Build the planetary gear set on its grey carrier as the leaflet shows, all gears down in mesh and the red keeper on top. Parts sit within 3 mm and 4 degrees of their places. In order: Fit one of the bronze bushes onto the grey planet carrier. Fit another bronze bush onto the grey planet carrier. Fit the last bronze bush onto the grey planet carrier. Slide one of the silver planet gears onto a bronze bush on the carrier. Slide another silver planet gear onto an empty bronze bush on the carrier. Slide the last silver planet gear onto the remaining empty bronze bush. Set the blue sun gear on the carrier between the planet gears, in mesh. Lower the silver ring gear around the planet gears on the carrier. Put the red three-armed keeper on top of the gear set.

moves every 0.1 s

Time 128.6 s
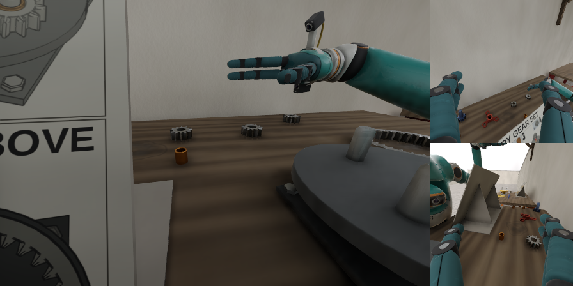C522 R517498323407509464463490592126t500425646i512574647m488574647e604516282 L418422272539507592592502461126t500575645i512426647m488426647e364483196

hold
B497501497
B488505489
B475509479
B463514469
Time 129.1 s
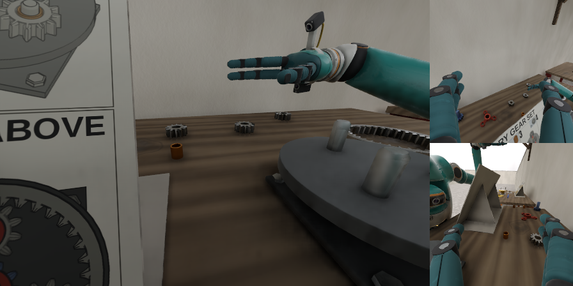C522 R517498323407509463463490592126t500425646i512574647m488574647e603516284 L418422272539507592592502461126t500575645i512426647m488426647e364483196

B454518461
B447522454
B442523450
B441524449
B442524450
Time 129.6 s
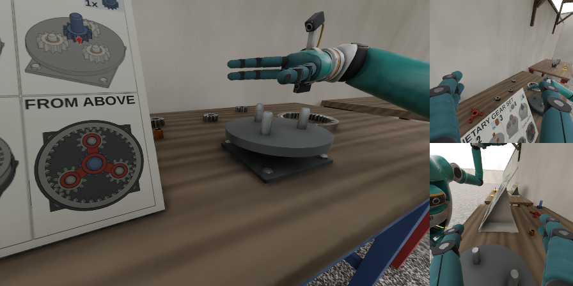C522 R517498323407509464463490592126t500425646i512574647m488574647e603516287 L418422272539507592592502461126t500575645i512426647m488426647e364483197

B447522453
B453519459
B461515466
B472511475
B484506486
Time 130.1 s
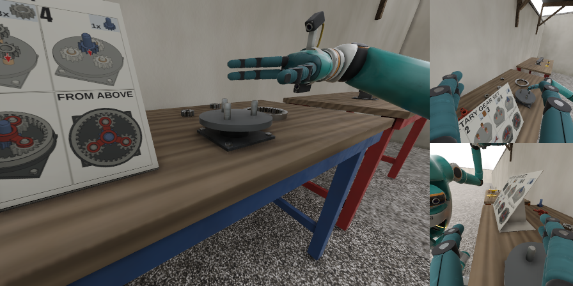C522 R517498323407510464463490592126t500425646i512574647m488574647e604516284 L418422272539506592592503461126t500575645i512426647m488426647e364483197

hold
hold
hold
hold
hold
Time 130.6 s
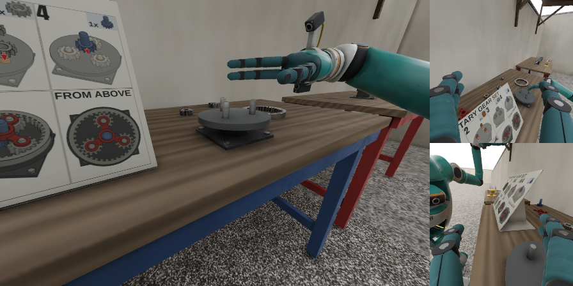C522 R517498323407510464463490592126t500425646i512574647m488574647e604516282 L418422272539507592592502461126t500575645i512426647m488426647e364483197

hold
hold
R504498502500500498500 L494503500502500500500t500497500i500503500m500503500
R509495503501500495500 L487506498505500500500t500489500i500511500m500511500
R516492506503501490500 L475512496509499499500t500488500i500512500m500512500
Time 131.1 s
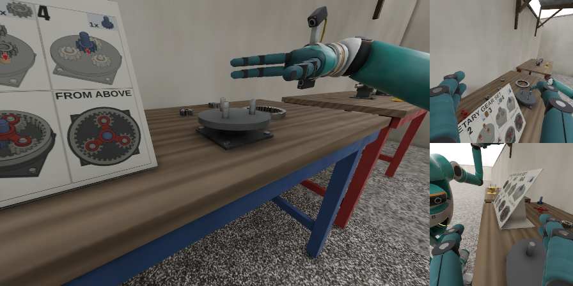C522 R520497324408515464462491592126t500425646i512574647m488574647e605514282 L414424271539502592592504461119t500569646i512433647m488433647e365488197

R522489509503501486500 L465517496511498499500t500489500i500511500m500511500
R526486510503501483500 L458521502510497499500t500492500i500511500m500511500
R529485511504501482500 L456524511508497500500t500494500i500511500m500511500
R530486511504501482500 L459524520504496501500t500495500i500511500m500511500
R529486511504501482500 L462523527500494502500t500494500i500511500m500511500
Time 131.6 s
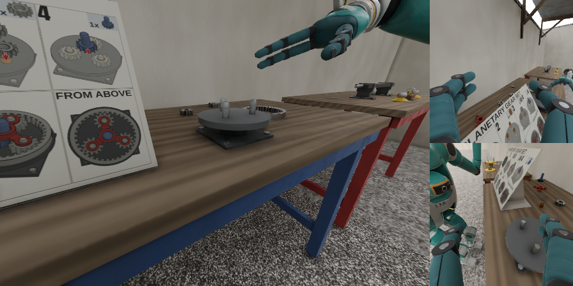C522 R535491330417545468462497593126t500425646i512574647m488574647e613496287 L392435277533488594594509468091t500557646i512449647m488449647e375512198

R527487511504501482500 L464523531497493503500t500493500i500511500m500511500
R524488509504501484500 L465522533496494503500t500492500i500511500m500511500
R517491507503501489500 L467521535495494503500t500492500i500511500m500511500
R511494504501501493500 L469521536494493503500t500491500i500512500m500512500
R505498502 L470521536494493503500t500491500i500512500m500512500
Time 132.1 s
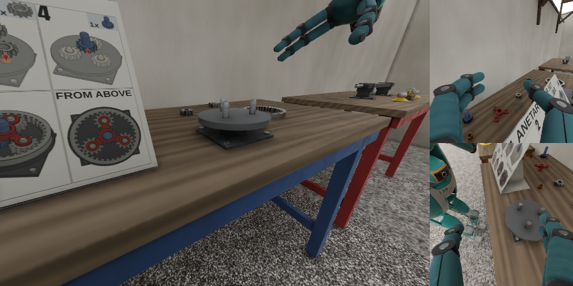C522 R545486334428564472464500593126t500425646i512574647m488574647e615483290 L373447295522498597597512478064t500546646i512465647m488465647e375512202

R502499501501500499500 L470521536493493503500t500491500i500505500m500505500
L470524536492493504500t500491500i500506500m500506500
R499499500500500500500 L472527534492494504500t500489500
L474532531491495504500t500499499i500502499m500502499
L476536528490496505500t500492498i500509498m500509498
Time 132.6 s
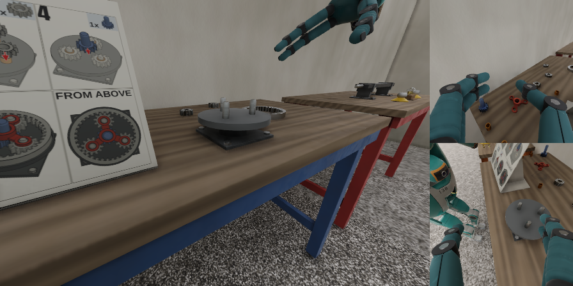C522 R545486334429564472464500593126t500425646i512574647m488574647e615482290 L357462314512514598598517486046t500535646i512472647m488472647e372507207

L480541522489497505500t500496500i500501500m500501500
L484544516487499506500t500495500e499496505
L490548509486501506500i500499500m500499500
L495550503486503506500t500498500i500498500m500498500
L499553497486504505500i500499500m500499500
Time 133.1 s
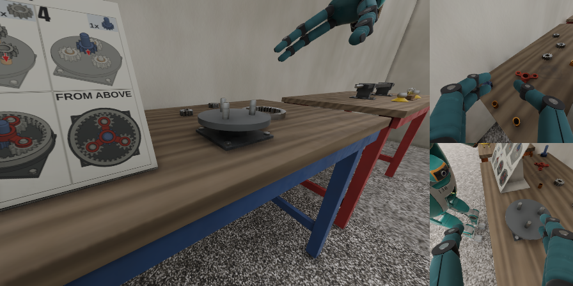C522 R545486334429564472464500593126t500425646i512574647m488574647e615482290 L351488320510539592595523479038t500529645i512474646m488474646e371505208

L501550493487504505500
L503550492486505505500e501504493
L504550492486505505500e501504496
L504548493488504505500e502504496
L503541494491504504500e502504497
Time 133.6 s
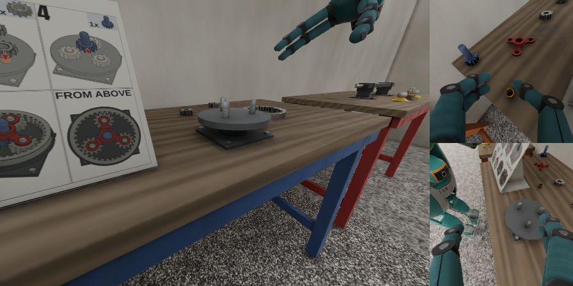C522 R545486334429564472464500593126t500425646i512574647m488574647e615482290 L353515316513560579591526466038t500528645i512473646m488473646e371507204

L502531496494503502500e502504499
R500501500 L501520498497501501500e502504499
L500508500e502502500
hold
hold
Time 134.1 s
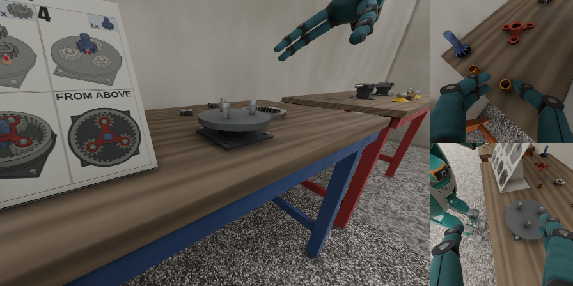C522 R545486334429564472464500593126t500425646i512574647m488574647e615482290 L353523315513563576590525464038t500528645i512473646m488473646e373509204

hold
L502501502
L505503505
L506509506
L505513505t500496500i500504500m500504500
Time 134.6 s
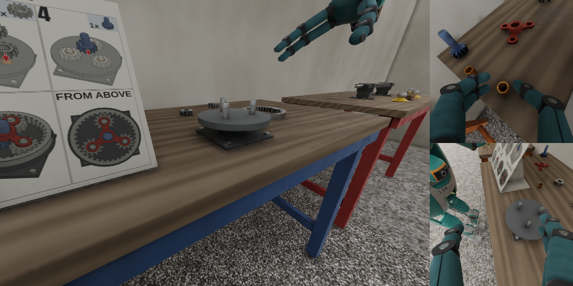C522 R545486334429564472464500593126t500425646i512574647m488574647e615483290 L355526317513563576590525464038t500528645i512473646m488473646e373510205

L502513502t500488500i500512500m500512500
L501510501t500499500i500501500m500501500
Lt500496499i500504499m500504499
L500502500t500495500i500505500m500505500
Lt500495499i500504499m500504499
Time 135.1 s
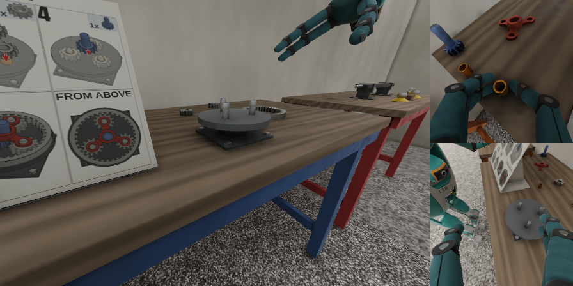C522 R545486334429564472464500593126t500425646i512574647m488574647e615482290 L355529317513563577590525464022t500520645i512481646m488481646e374512205

Lt500495499i500504499m500504499
Lt500498500i500502500m500502500
Lt500499500i500501500m500501500
Lt500497500i500502500m500502500
Lt500498500i500501500
hold
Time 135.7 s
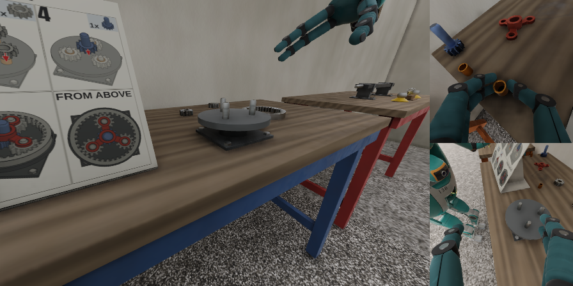C522 R545486334429564472464500593126t500425646i512574647m488574647e615482290 L355529317513563577590525464016t500517645i512484646m488483646e374512205

Li500501500m500503499
L500499500t500498499
L500493500
L500485500m500503500
L500472501
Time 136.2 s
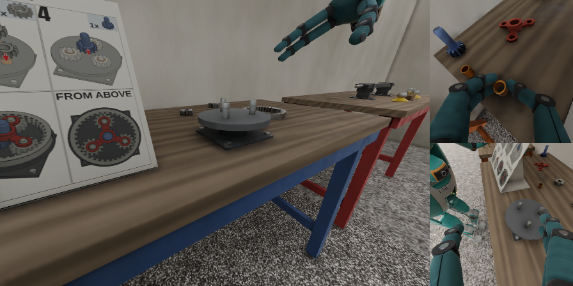C522 R545486334429564472464500593126t500425646i512574647m488574647e615482290 L355526317513563576590525464016t500517645i512485646m488483646e373510205

L500460502e490483507
L501451503500501499500m500503499e489478511
L501447504500502499500e489474514
L502445507500503500500e490471517
L504448508500503500500
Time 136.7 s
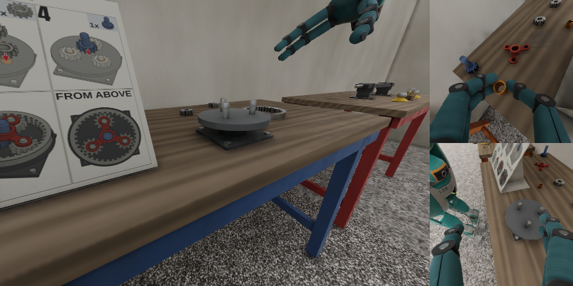C522 R545486334429564472464500593126t500425646i512574647m488574647e615482290 L356500319515563576589525461016t500517645i512485646m488483647e368498211

L505448510501504499500
L505447512501505499500
L506448514501506500500
L508449515501506500500e500469530
L512450515501506499500e503471531
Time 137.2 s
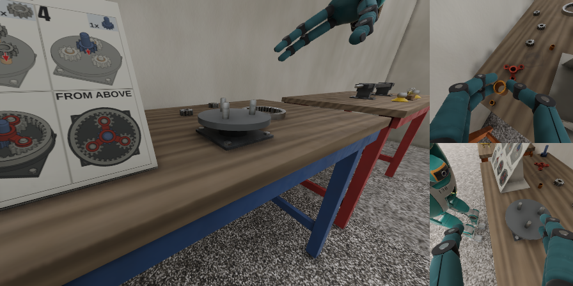C522 R545486334429564472464500593126t500425646i512574647m488574647e615482290 L359472325523562575585525454016t500517645i512485646m488483647e365480224

L516451514501505499500e505472529
L524454511502502500500
L532458508503499500500
L540466504504496500500
L545473500504494500500i500501500m500503499
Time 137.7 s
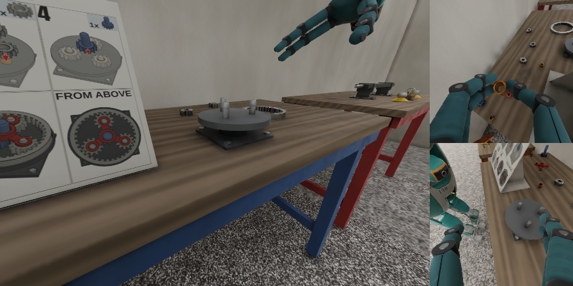C522 R545486334429564472464500593126t500425646i512574647m488574647e615482290 L374449331524559577585526453016t500517645i512485646m488483647e367469234

L550481496504492500500e500497501
L552486494504490500500t500497500m500504499e501497503
L553492492504489499500
L553494490504488499500t500497499
L554497489503487499500i500501500m500505499
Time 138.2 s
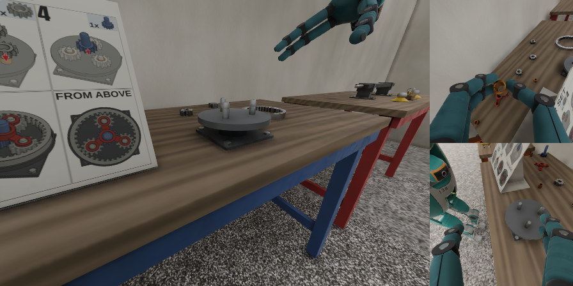C522 R545486334429564472464500593126t500425646i512574647m488574647e615482290 L401443327509553584592529472015t500516645i512486646m488483647e368466235

L554497490503487499500t500496499e511487526
L555497490504488499500e517487536
L555497490504488499500e524482542
L554497490503487499500e527470540
L555497489503487500500t500498499m500504498e533457537
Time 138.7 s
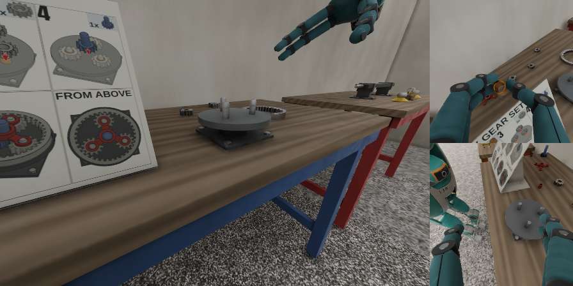C522 R545486334429564472463500593126t500425646i512574647m488574647e615482290 L430441322489547588596529496014t500516646i512487646m488483647e377456254

L555498489503487500500t500499499i500499500e540453536
L554496490504488499500m500503499e547451533
Re500499500 L554498490504488500500e552445524
L553498490503489500500t500496499i500501500m500504499e556437511
L552500491503490500500m500505499e559441504
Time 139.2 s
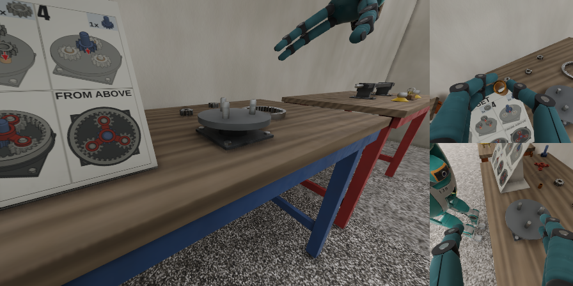C522 R545486334429564472463500593126t500425646i512574647m488574647e615482290 L459440316469541586594528520015t500517645i512486646m488483647e403427268

L553504493502492499500e563452502
L553510496501496499500m500505498e560464500
L551516499500500500500e554473497
L544525504499506500500t500498499e541482496
L538530509497512500500i500499500m500504499e525495501
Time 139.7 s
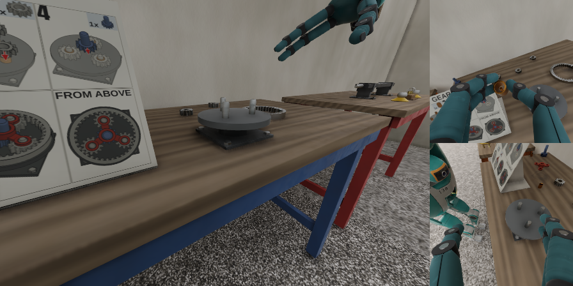C522 R545486334429564472464500593126t500425646i512574647m488574647e615482290 L486447316465540585593528525014t500516645i512487646m488484646e433409268

L527533512496516500500
L519535514495518501500t500497499i500501500
L511532514495519501500t500496499i500501500m500505499
L508530514495519500500
L507529513495519500500e474524510
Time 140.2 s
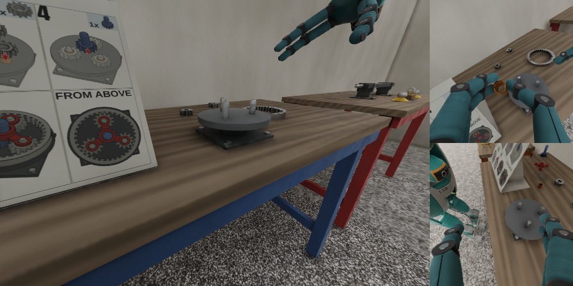C522 R545486334429564472464500593126t500425646i512574647m488574647e615482290 L496465323492547588595530492014t500516645i512487646m488483647e429417274

L506529514495518501500t500497499e475527510
L506530514495518501500t500498499i500499500m500504498e476524507
L506530515495518501500t500499500m500503499e476523505
L506529515495518501500
L506530515495518500500
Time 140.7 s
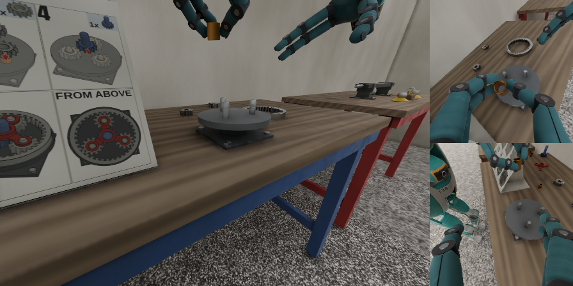C522 R545486334429564472464500593126t500425646i512574647m488574647e615482290 L501481330520555581586530459015t500517646i512487646m488484647e417430277

L507531515495518500500t500497499
L507530515495518501500
L507529514496518501500t500498499e492516502
L506527513496516500500
L505521510497511500500
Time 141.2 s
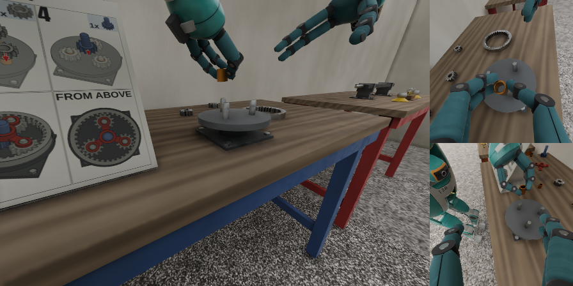C522 R545486334429564472464500593126t500425646i512574647m488574647e615482290 L505497337543562566568526431015t500517645i512486646m488483647e411440279

L503516506498507500500t500497499m500504499
L502508502
L500503500i500501500
hold
hold
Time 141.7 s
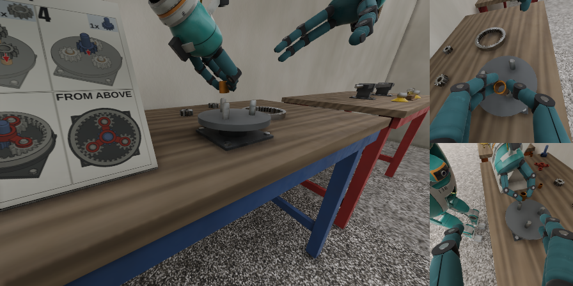C522 R545486334429564472464500593126t500425646i512574647m488574647e615483290 L506502339547563562563525427014t500517645i512487646m488484647e411443280

L501501500498500501500
L503503500497500503500i500499500
L504505499496500505500t500498500m500503499
L504507498495500506500
L503507499497500504500
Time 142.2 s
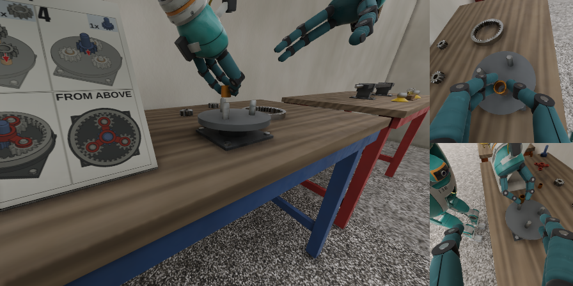C522 R545486334429564472464500593126t500425646i512574647m488574647e615482290 L507504339542570558562524425015t500517646i512486646m488483647e415440281

L502507500499500502500t500498499
L500508500i500499500m500502499
L499508500t500499499
L500510500e502503502
L500511500t500497499m500504499
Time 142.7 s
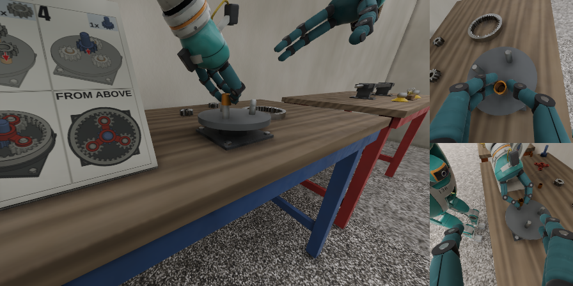C522 R545486334429564472464500593126t500425646i512574647m488574647e615482290 L507509339542570557562525425016t500517645i512486646m488483647e417441282

L500512500t500496499i500502500m500505499
L500511499t500495499
L500512499
L500509500t500497499
L500505500t500499499i500499500m500504498
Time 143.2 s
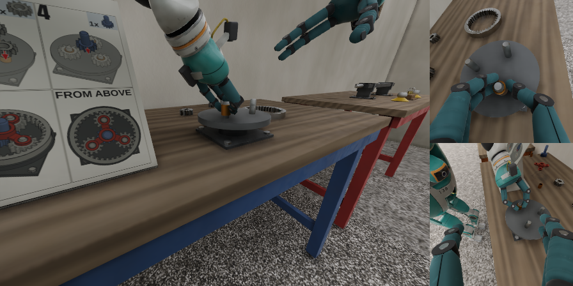C522 R545486334429564472464500593126t500425646i512574647m488574647e615482290 L507514338542570557561525425013t500515645i512487646m488483647e417445283

L500502500
Lt500499500m500503499
Lt500499500
Rt500504500i500496500m500496500
R495502501t500512500i500488500m500488500 Lm500501500
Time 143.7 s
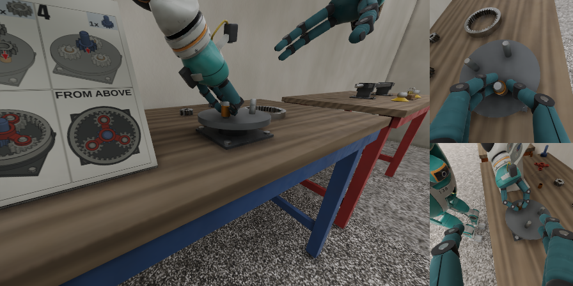C522 R545486334429564472464500593126t500427646i512571647m488571647e615482290 L507514338542570557562525425015t500516646i512486646m488483647e417446283

R489504503501502500500 L500499500t500501500m500499500
R483505504502503500500t500510499i500489499m500489499 Lt500502500i500498500m500498500
R479507505502504500500t500507499i500490499m500490499 Lt500504500i500496500m500497500
R474509507502504500500t500506500i500489500m500489500 Lt500505499i500495500m500496499
R470510509502505500500t500506500i500488500m500488500 L500499500t500506500i500493501
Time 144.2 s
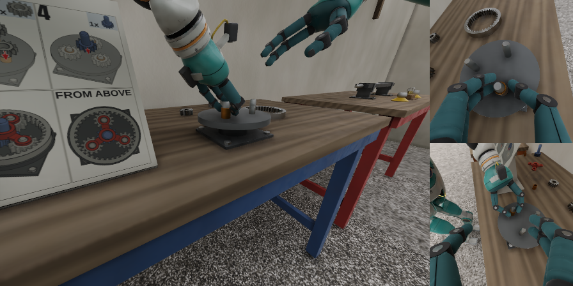C522 R533490337427565478469497595095t500442645i512553646m488553646e612485293 L507514338542570558562525425023t500521645i512482646m488479647e417446283

R467510509502506500500t500506500i500487500m500487500 L500494500m500497500
R464511509503507500500t500507500i500488500m500488500 L499486500
R463512510503507500500t500508500i500488500m500488500 L493474498499499499500i500498500
R463512510503506500500t500509500i500488500m500488500 L486464494499498498500
R463511509503506500500t500509500i500488500m500488500 L476460489499497496500i500499500e475473479
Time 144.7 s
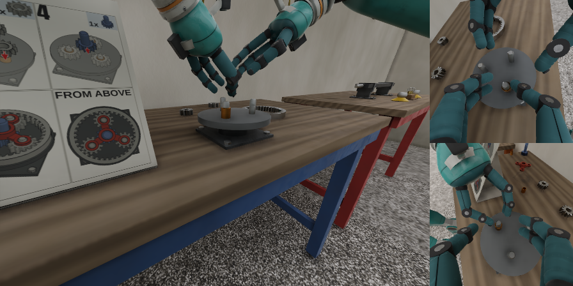C522 R514496342425566490480492598066t500452646i512536647m488536647e603489298 L503501337542570558564523426029t500524646i512478647m488477647e413439280

R463512509503507500500t500509500i500489500m500489500 L468461486498495495500
R463512510503507501500t500509500i500495500m500495500 L465462484497494494500
R464512510503507501500t500512500i500496500m500496500 L464463484497494494500
R464511510503507500500t500512500 L464463485498494494500
R463512509503506500500t500502500i500497500m500497500 L465462485498495494500e468486461
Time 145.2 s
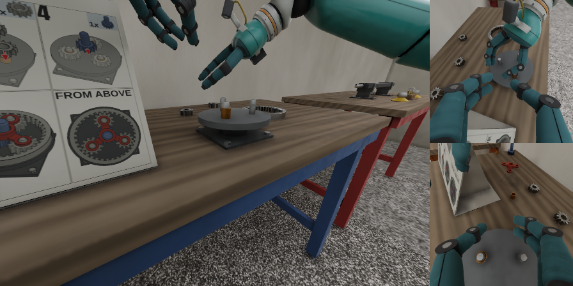C522 R494502348425566503492487599043t500468646i512528647m488528647e592493303 L484481328543567560573512433030t500524646i512478647m488477647e395429263

R463512509503506500500t500511498i500490498m500490498 L464463484497495494500e472488460
R463512510503507500500t500502500i500499500m500499500 L464463484497494494500e472493459
R464512510503507500500t500512497i500493498m500493498 L467466485498495494500e476499463
R463512510503507500500t500500501i500505501m500505501 L470468487498495495500e480500467
R463511510503507500500i500504501m500504501 L478477491498496496500e487500476
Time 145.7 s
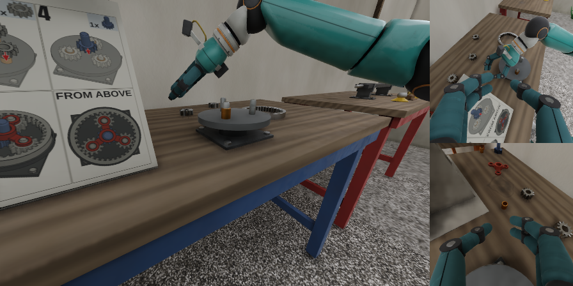C522 R474509353426565515504482598031t500475644i512523646m488523646e578496306 L467462320545565562580501440030t500524646i512478647m488477647e381426242

R463512510503506500500 L487485495
R464514509503506500500 L494495498499499499500
R464511510503507501500
R466512509503507501500 L500500500500500500500
R468513508503506500500e472500501
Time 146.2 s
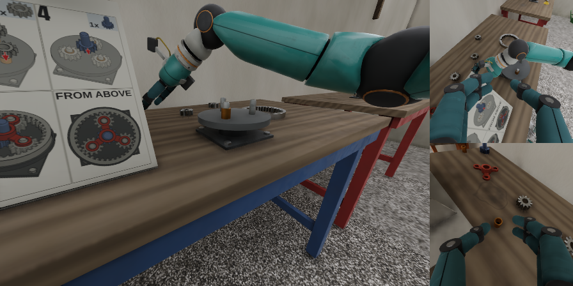C522 R454516358428564527516477596037t500472646i512527647m488527647e561497308 L464460319545565562581500441030t500524646i512478647m488477647e379426238

R473513507502505500500
R478512506502504500500
R487511504
R493510502501501500500
R498506501
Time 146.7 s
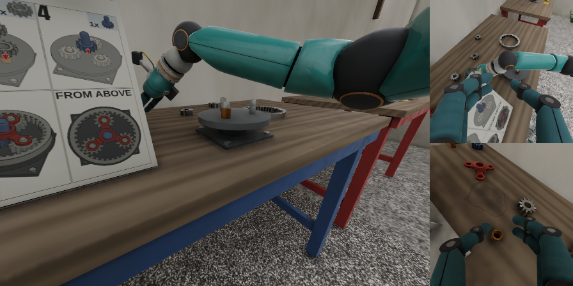C522 R446522361429563532520475595037t500472646i512527647m488527647e552498307 L464460319545565562581500441030t500524646i512478647m488477647e379426238

hold
hold
R501504499
R501508499
R501511499
R501513498t500505500i500495500m500495500
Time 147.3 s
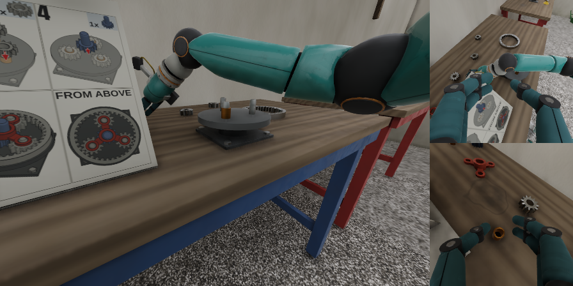C522 R446524361429563532520474595037t500472646i512527647m488527647e552500306 L464460319545565562581500441030t500524646i512478647m488477647e379426238

R501512498t500509500i500492500m500492500
R500509499t500504499i500497499m500497499
R500505500t500503500i500497500m500497500
Rt500505500i500495500m500495500
Rt500504500i500496500m500496500
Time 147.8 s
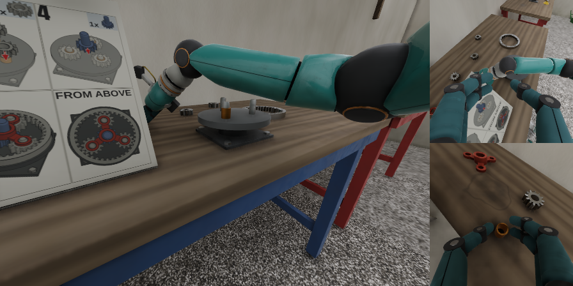C522 R446529360429563532520475595025t500479645i512521647m488521647e552502305 L464460319545565562581500441030t500524646i512478647m488477647e379426238

Rt500505500i500495500m500495500
Rt500502499i500498499m500498499
Rt500504499i500497499m500496499
hold
Rt500504499i500498500
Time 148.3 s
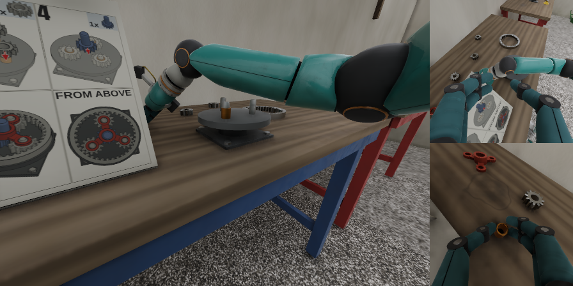C522 R446529360429563532520475595016t500483645i512516646m488517646e552502305 L464460319545565562581500441030t500524646i512478647m488477647e379426238

hold
Rm500496499
R500499500i500499500
R500494500m500495499
R502488500
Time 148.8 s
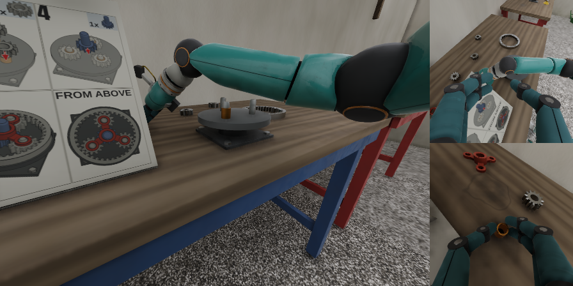C522 R446528360429563532520475595015t500484645i512514646m488518647e552502306 L464460319545565562581500441030t500524646i512478647m488477647e379426238

R512481499499502500500
R523477499499504500500
R536478499500505500500e534495503
R545481498500505500500e541496500
R548483498500506500500e543497497
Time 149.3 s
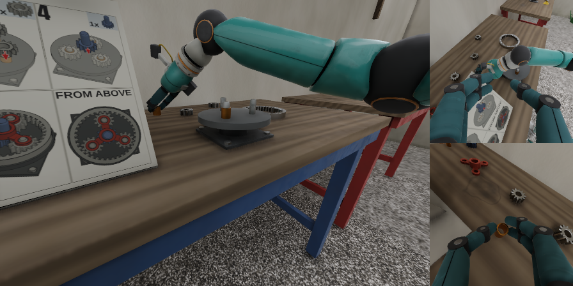C522 R461517360432563537527475593015t500484645i512514646m488517647e566499307 L464460319545565562581500441030t500524646i512478647m488477647e379426238

R548483498500506500500
R548484499500506500500
R548483499500506500500
R549483498499506500500
R548483498499506500500
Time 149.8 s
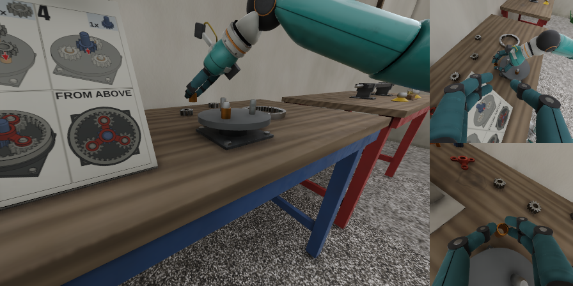C522 R488508359436563544538475589015t500484645i512514646m488517647e588497303 L464460319545565562581500441030t500524646i512478647m488477647e379426238

R544485499500506500500
R538487499500505500500e530489489
R528492499500504500500e522490491
R517496500
R507499500500501500500
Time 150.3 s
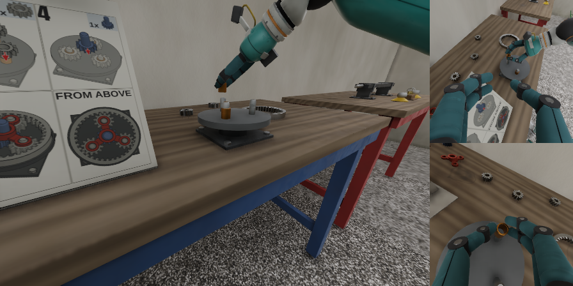C522 R505502359440563549545475586015t500484645i512514646m488517647e602493297 L464460319545565562581500441030t500524646i512478647m488477647e379426238

hold
hold
hold
hold
R500504500500500498500
R500508501501500497500
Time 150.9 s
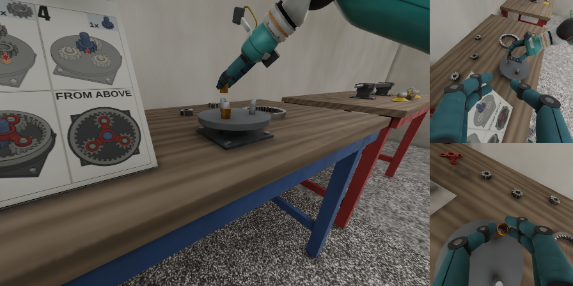C522 R506503359441564550545474586015t500484645i512514646m488517647e602493297 L464460319545565562581500441030t500524646i512478647m488477647e379426238

R499509501501500497500
R499509500
R500508500
R500509500
R500510500
